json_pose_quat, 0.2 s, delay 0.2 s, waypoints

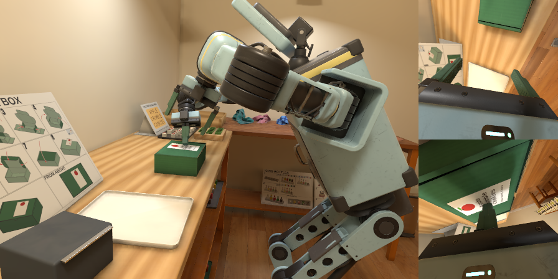R 517 3 89, -13 60 -79, -99 -2 14, 0. L 467 218 203, 42 0 -91, -91 1 -42, 110. Base. Camera 287 994 326, 13 -97 -22, -99 -15 5
{"right": {"position": [0.517, 0.003, 0.089], "rotation": [0.174, -0.660, 0.676, 0.276], "gripper": 0.000}, "left": {"position": [0.467, 0.218, 0.203], "rotation": [0.153, -0.686, 0.695, -0.154], "gripper": 0.110}, "base": [0.000, 0.000, 0.000]}

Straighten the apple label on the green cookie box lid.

{"right": {"position": [0.517, 0.003, 0.077], "rotation": [0.176, -0.660, 0.676, 0.275]}, "left": {"position": [0.467, 0.218, 0.202]}}
